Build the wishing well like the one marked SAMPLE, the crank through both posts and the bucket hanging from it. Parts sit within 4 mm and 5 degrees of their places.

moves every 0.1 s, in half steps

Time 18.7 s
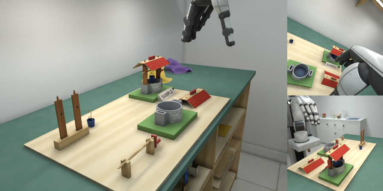C520 R550526428501600499436501577137t521485675i530648677m506649678r482650673l460647646e611466310

hold
Ri499500500m500498500
Ri497500500m500473498r500485502l500497502
Ri494500500m501437479r501441491l502469509
Ri493500499m502424446r502417458l509424494
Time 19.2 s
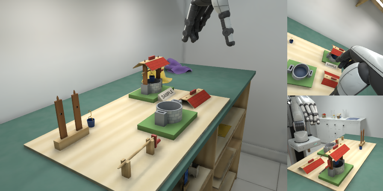C520 R550526428501600499437501577126t521485675i526648677m506614673r482623674l461636651e611466310

Rm503448440r503433425l510416454
Rm502480459r502472437l506449436
Rm501496485r501496469l501488453
R500500500m500499491r501500493l500501483
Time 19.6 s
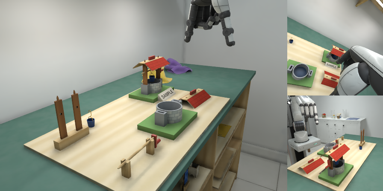C520 R550526428501600499437501577097t521484675i522643678m509562612r485557597l469554593e611466310

Rr501500497l500502494
Rr500500498l501501496 B500504504
Rl501500497 B501515514
Rl501500498 B501530527
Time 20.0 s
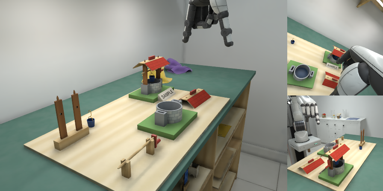C520 R546526426500600499435501576097t521484675i522643678m509562606r486557594l470555586e609466308

B501543538
R497498495 B500553547
B500557552
B500558554
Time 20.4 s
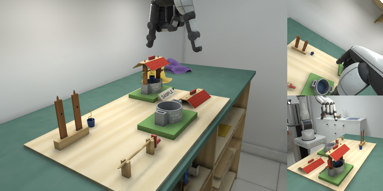C520 R514526401501600499425501566097t521484675i522643678m509562606r486557594l470555585e593466293

B500555551
B500548545
B500538535
B500526524
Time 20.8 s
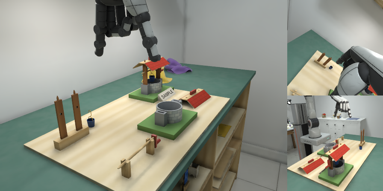C520 R486526372501600500417501556097t521484675i522643678m509562606r486557594l470555585e579466277

B500511511
hold
hold
hold
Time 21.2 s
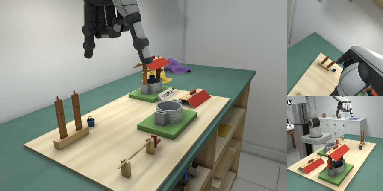C520 R484526369501600500416501554097t521484675i522643678m509562606r486557594l470555585e578466274

hold
hold
hold
R483502507502500500500t500502501i500499500
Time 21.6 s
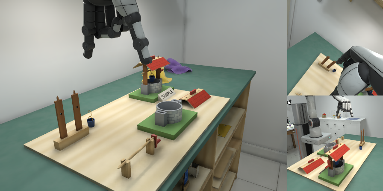C520 R483526368501600499416501554097t521484675i522643678m509562606r486557594l470555585e578466274

R465506517504502499500t500507501i500494500
R442516524508502498500t500511501i500492499
R426522529510504498500t500513501i500492499
R413530532512504498500i500491500
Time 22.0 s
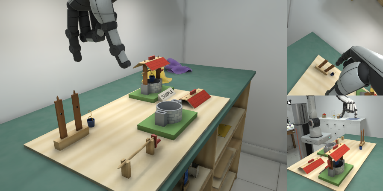C520 R472529374503600504417500556080t521496678i522633678m509562606r486557594l470555585e572465282

R407538533514504499500i500488500
R407544533514504499500t500504498i500488500
R410548530514504499500t500509500i500489500
R422552526514504499500t500511500i500488500
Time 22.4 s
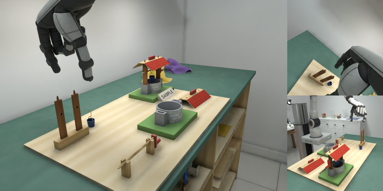C520 R452538382507599513419498558064t522504677i522618678m509562606r486557594l470555585e558466294

R438550519512502500500t500512500i500488500
R460540512511502502500t500510500i500488500
R479530506t500510500i500488500
R494516501504500501500t500510500i500495500
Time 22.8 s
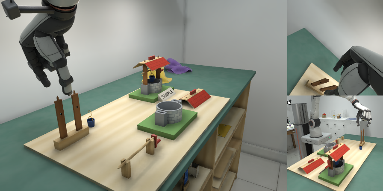C520 R442548385508598519420495559043t522518677i522602678m509561606r486557594l470555585e550468299

Rt499510500i499494500
Rt499511500
R502496500500500502500t500511500
Rt501508499i501490498m500500499r500500498l500500498
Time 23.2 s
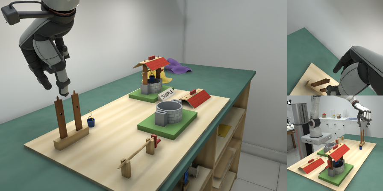C520 R442548385508598520420494559027t521532677i521598678m509561605r486557594l470555585e550468299

R504498499t500501500i500499500m500501500r500501500l500500499
Rt500502499i500498499r500500501
Rt500501500i499504500r500500501l501500501
hold
hold
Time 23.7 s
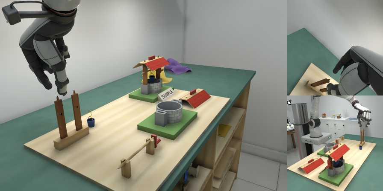C520 R442548385508598520420494559022t521536676i522596678m509562606r486557594l470555585e550467298

hold
hold
hold
R504498499
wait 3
R502508502t500505500i500496500
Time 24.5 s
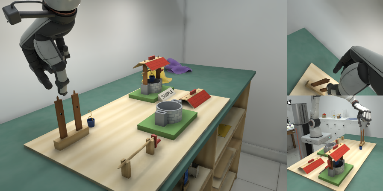C520 R442548385507598520420494559022t522536676i522596678m509562606r486557594l470555585e550467298

R505518503500502500500t500510500i500491500
R505526505t500503500i500498500m500500499r500500499l500500499
R503526504500502500500i500501500m499500500r500500499l500500501
R502528502t500503500i501497500r500500501l500500501
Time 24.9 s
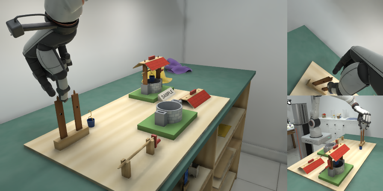C520 R442554386508598519421495560015t521541676i522592678m508562605r486557593l470555585e549468299

R502528500t500503500i501497500m499499500r500500499l501500500
R502524500t500501500i500500501r500500501
R502518500500500500500t500499500i500501500r499500500
Rt500503499i500497499m500500499r500500499l500500499
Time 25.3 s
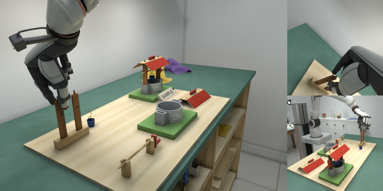C520 R442560386508598519420495560011t522543676i523590678m508562605r486557594l470555585e548468300

Rt500501500i500497500m500500501r500501500l499500500
Rt500501500i500499500m499500500r501500500l501500500
Rt500504499i501496499m499500497r500501497l501501497
Rt500503500i501496500m499500500r500500501l501500500
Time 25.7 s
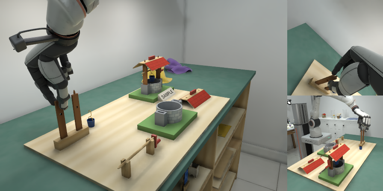C520 R442559386508598520420495560005t522547676i524585677m507562603r486558592l470556583e548468300

Rm500500501r500500501l500500501
Rt499501501i500498501
Rt499503500i500496500
Rt500504500i501495500
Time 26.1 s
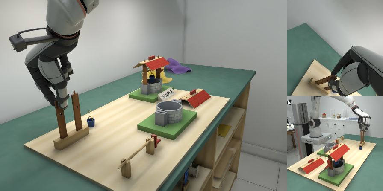C520 R442559386508598520420495560001t521550676i524582678m507562605r486557594l470556584e548468300

Rt500504500i500495500
Rt500503500i500495500
Rt500504500i500495500
Rt500504500i500495500
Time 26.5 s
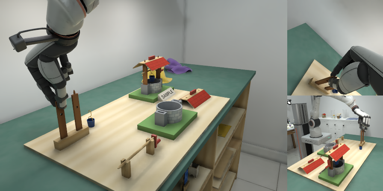C520 R442559386508598520421495560000t521553677i525577679m507562605r486557594l470556584e548468300

Rt501502499i500497498m501500500
R502500500t501505498i501493497m501500496r500500496l500500497
Rt501507497m501500495l501500496
Ri500493498m501500495r500500496l501501496
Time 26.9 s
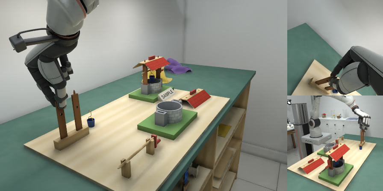C520 R442560386508598520421495560000t522554676i525577678m508562601r486557590l470556581e548468300

Rm501500495r499500496l501501496
Rm500500496r499500496
Rm500500496r500501496l500501497
R504492499m500500496r500501496l500501497
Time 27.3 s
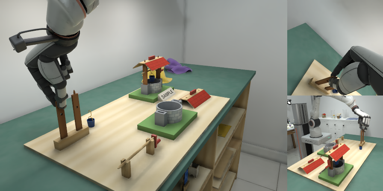C520 R442560386508598519420495560000t521553676i523576678m509562595r486558585l470557577e548468300

R504480499
R502464500m500500496r500501496l500501497
R502454500
R511454504500506500500m500501497r500502497l500501498
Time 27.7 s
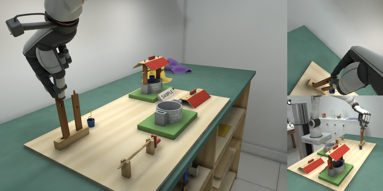C520 R443552386508598520421495561000t521553676i523576678m509562591r486559581l469559573e549468299

R529460514500518500500
R546466523500528500500m500502498r499502499l500501499
R559472531500532500500
R566478534500534498500
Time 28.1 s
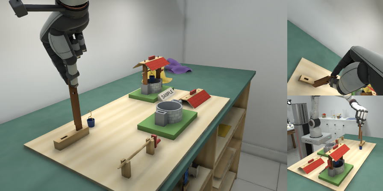C520 R453545392511598517435494576000t521553676i523576678m509564589r486561580l469560572e553467297

R568480535500534498500
R566484536500534498500
R571486537502536498500
R570488535502536498500
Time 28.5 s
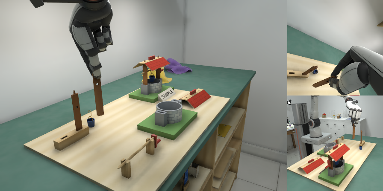C520 R468542399515598513457494590000t521553676i523576678m509564589r486561580l469560572e555466296

R570488535500534498500
R569488537500534498500
R566490536502536498500
R566492536502536498500
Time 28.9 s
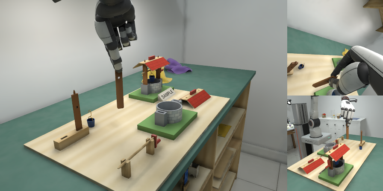C520 R483540406518598509483494598000t521553676i523576678m509564589r486561580l469560572e556466297

R568492535502536498500
R568494535500534498500
R571494537500534498500t500507498i501493497
R571494539500536498500
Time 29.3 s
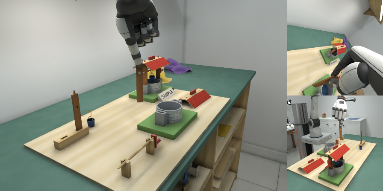C520 R498538414519598504509494599000t520553676i523576678m509564589r486561580l469560572e556467300

R571496537502536498500
R569498537502534498500
R569498537500534498500
R569500537500534498500
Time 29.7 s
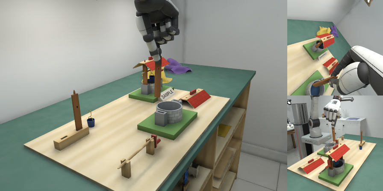C520 R513537422519598499535495594000t520554676i523576678m509564589r486561580l469560572e554468305

R571504537499536496500
R566508534499534496500
R555510528502528498500
R541512520502522498500
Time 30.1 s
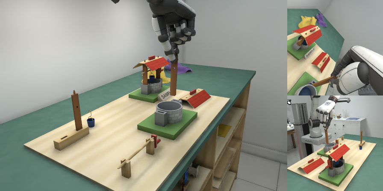C520 R526539428519598494555494583000t520554676i523576678m509564589r486561580l469560572e552470312

R527512513500514498500
R518510507500508498500
R509504502502504498500
hold
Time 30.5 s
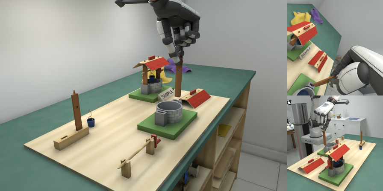C520 R529541430520598493560494580000t520554676i523576678m509564589r486561580l469560572e552471315

hold
hold
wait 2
R499500496
hold
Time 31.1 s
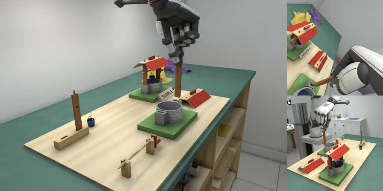C520 R528541430520598493560493580000t520554676i523576678m509564589r486561580l469560572e552471315

hold
hold
R500500500500502500500
R498504500500504500500
R498508500502506500500
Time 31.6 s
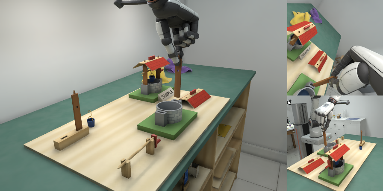C520 R528542430520598493561493579000t520554676i523576678m509564589r486561580l469560572e551472316

R498508502502506498500
R498508502502506498500
R500508500
R502508498500502500500
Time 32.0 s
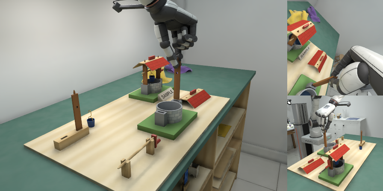C520 R528544430521598493564492576000t520554676i523576678m509564589r486561580l469560572e550473317

R502508498
R500508500
R502510498
R502510498
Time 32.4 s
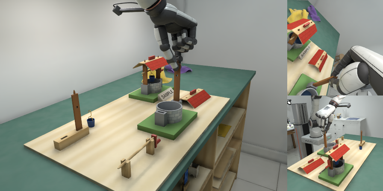C520 R528546430521597493564492576000t520554676i523576678m509564589r486561580l469560572e549473318

R502508498
R502508498
R502508498
R502508498
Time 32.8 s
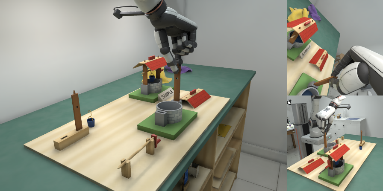C520 R528548430521597493564492576000t520554676i523576678m509564589r486561580l469560572e549473318

R502508498
R502508498
R500508500
R500510500
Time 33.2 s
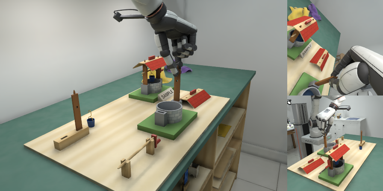C520 R528551430521598493564492576000t520554676i523576678m509564589r486561580l469560572e549473318

R502510498
R502508498
R502508498
R502508498
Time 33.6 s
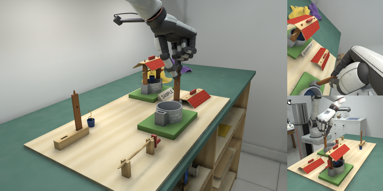C520 R528553430521597493564492576000t520554676i523576678m509564589r486561580l469560572e549474319

R502508498
R502504498
R502502498
hold
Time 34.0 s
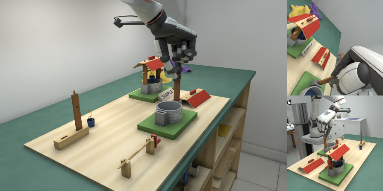C520 R528555430521597493564492576000t520554676i523576678m509564589r486561580l469560572e549474319

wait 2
Rt501503499i501496499
Rt500501500i500499500
Rt500499500i500501500
Rt500498500i500501500
Rt500498500i500502500
Rt500497500i499503500
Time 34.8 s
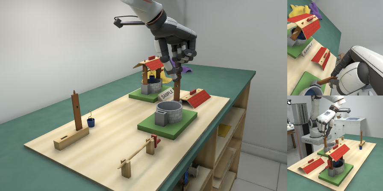C520 R528555430521597493564492576000t520551676i524578678m509564589r486561580l469560572e549474319

Rt500492500i498511500m500498506r500499502l501497503
Rt501486500i498516500m500499505r500497509l500498504
Ri499515500m500498510r500499507l501497508
Rm500500506r500499504l501499505
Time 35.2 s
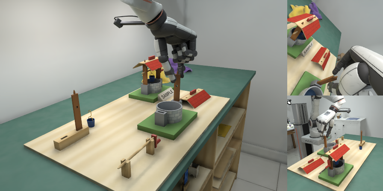C520 R528555430521598493564492576015t520540676i522591678m509563594r486558585l469557576e549474319

Rm500501506r500500503
Rm500500503l501500502
Rm499500503r500500503l500500502
Rm499500503r500500503l500500502
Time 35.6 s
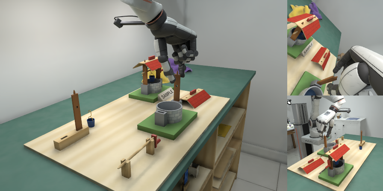C520 R528555430521598493564492576022t521536676i522597678m509562602r486558590l469556581e549474319

Rm500500503r500500503l500500502
Rl501500502
Rm500500502r500499502
Rl501499501
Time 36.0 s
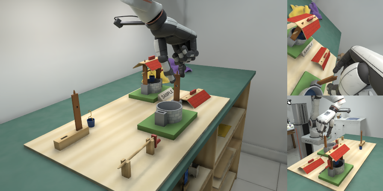C520 R528555430521597493564492576022t521536676i522597678m509562605r486558593l470556584e549474319

hold
R502490498
R502478498
R502464500
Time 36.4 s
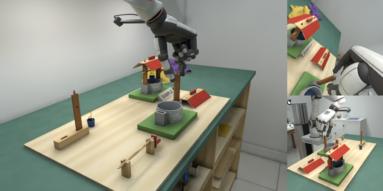C520 R528553430521597493564492576022t521536676i522597678m509562605r486557594l470555584e549473318

R502454500
R493454493500494500500
R474462485500482500500
R457472478500472500500
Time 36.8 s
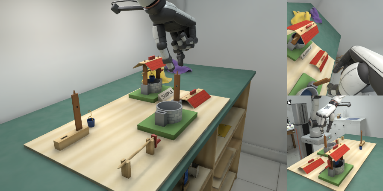C520 R525544429521598494559492580022t521536676i522597678m509562605r486557594l470555584e550472315

R446480474500466500500
R441488471500464500500
R441490469500464502500
R439492470498464502500
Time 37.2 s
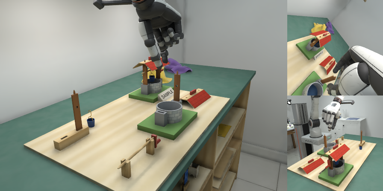C520 R513541424523597500536492593022t521536676i522597678m509562605r486557594l470555584e552469308

R441494469498464502500
R439498470500464502500
R441498471500464502500
R439498472498464502500
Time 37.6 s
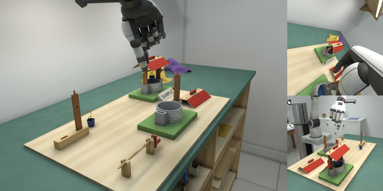C520 R499540418522597505509492599022t521536676i522597678m509562605r486557594l470555584e554468303

R441498471498464502500
R441498469500464502500
R441502469498464502500
R441502471498464502500
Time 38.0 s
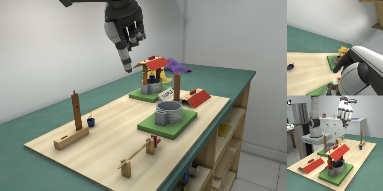C520 R485541412521597510482493598022t521536676i522597678m509562605r486557594l470555584e555467300

R441502473499464504500
R441502471499464504500
R441504473498466502500
R441506473500466502500
